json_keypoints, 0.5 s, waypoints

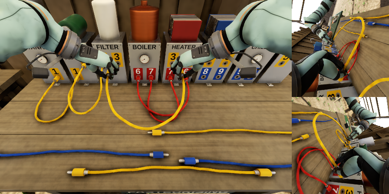R 574 -113 162, 38 6 -92, 3 100 8, 6, tips 13 28 104, 22 44 105, 3 50 105. L 572 119 162, 38 -6 -92, -2 100 -8, 6, tips 13 -29 104, 18 -46 106, 4 -50 106. Base. Head 0 27. Camera 249 0 393, 70 0 -71, 0 -100 0
{"right": {"points": [528.0, -119.7, 272.9, 573.3, -125.8, 161.2, 574.2, -100.0, 163.1], "thumb": [13.0, 28.4, 104.3], "index": [21.8, 43.8, 105.0], "middle": [3.3, 49.9, 105.0]}, "left": {"points": [526.2, 126.1, 272.4, 571.6, 132.0, 160.7, 572.2, 105.6, 162.7], "thumb": [12.9, -28.9, 104.2], "index": [17.7, -45.9, 105.6], "middle": [3.8, -49.9, 105.7]}, "base": [0.0, 0.0, 0.000], "head": [0.001, 0.473]}

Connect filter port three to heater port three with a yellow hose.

{"right": {"points": [593.6, -119.6, 238.8, 637.3, -121.6, 126.6, 637.4, -101.6, 128.1], "thumb": [14.4, 46.9, 97.6], "index": [17.0, 32.0, 99.6], "middle": [3.7, 43.8, 102.5]}, "left": {"points": [589.8, 128.1, 238.0, 637.0, 129.8, 127.2, 636.6, 109.8, 128.6], "thumb": [14.9, -47.9, 97.2], "index": [16.8, -32.8, 100.1], "middle": [3.5, -43.0, 102.6]}, "base": [-0.1, 0.0, 0.000], "head": [0.002, 0.474]}
